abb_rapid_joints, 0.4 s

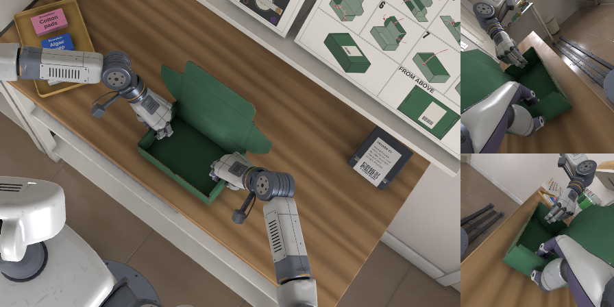R joints 50 47 -67 98 95 -55 -53, 486 -121 906, 2 9 -100, 4 99 9, 5, tips 15 37 122, 22 57 123, 6 57 122, -10 43 55, -22 42 51. L joints 60 45 -80 98 95 -51 -48, 486 102 905, 2 -4 -100, -3 100 -4, 4, tips 15 -36 123, 22 -55 123, 6 -56 122, -10 -44 55, -22 -42 51. Torso joints 775. Base. Camera 64 -320 2385, 31 15 -94, 60 -80 7
T_ROB_R: MoveAbsJ [50.0,46.9,-67.4,97.5,95.2,-55.3,-53.4], vmax, fine, tool0;
T_ROB_R: g_MoveTo 4.9;
T_ROB_R: Set_thumb [14.5,37.0,121.8];
T_ROB_R: Set_index [22.4,56.7,123.0];
T_ROB_R: Set_middle [5.9,57.2,122.4];
T_ROB_R: Set_ring [-9.8,43.2,54.6];
T_ROB_R: Set_little [-22.0,41.7,50.6];
T_ROB_L: MoveAbsJ [59.6,45.4,-79.9,97.8,95.3,-50.8,-48.0], vmax, fine, tool0;
T_ROB_L: g_MoveTo 4.2;
T_ROB_L: Set_thumb [15.1,-36.0,123.3];
T_ROB_L: Set_index [22.1,-54.8,123.3];
T_ROB_L: Set_middle [6.1,-55.5,122.4];
T_ROB_L: Set_ring [-9.9,-43.8,55.0];
T_ROB_L: Set_little [-21.7,-41.6,50.6];
Set_torso [775.3];
Set_base [0.0,0.0,0.0];

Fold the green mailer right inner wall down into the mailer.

T_ROB_R: MoveAbsJ [49.9,46.1,-67.4,95.8,96.3,-55.9,-54.3], vmax, fine, tool0;
T_ROB_R: g_MoveTo 0.2;
T_ROB_R: Set_thumb [17.5,56.2,115.2];
T_ROB_R: Set_index [21.4,49.7,121.0];
T_ROB_R: Set_middle [5.1,49.0,119.9];
T_ROB_R: Set_ring [-10.0,42.9,56.3];
T_ROB_R: Set_little [-21.1,41.6,51.4];
T_ROB_L: MoveAbsJ [58.6,44.3,-80.1,95.3,96.6,-50.9,-49.3], vmax, fine, tool0;
T_ROB_L: g_MoveTo 0.0;
T_ROB_L: Set_thumb [18.0,-58.2,114.3];
T_ROB_L: Set_index [21.5,-49.8,121.4];
T_ROB_L: Set_middle [5.4,-51.3,120.4];
T_ROB_L: Set_ring [-10.1,-42.8,56.2];
T_ROB_L: Set_little [-21.3,-41.6,50.7];
Set_base [0.0,-0.1,0.0];
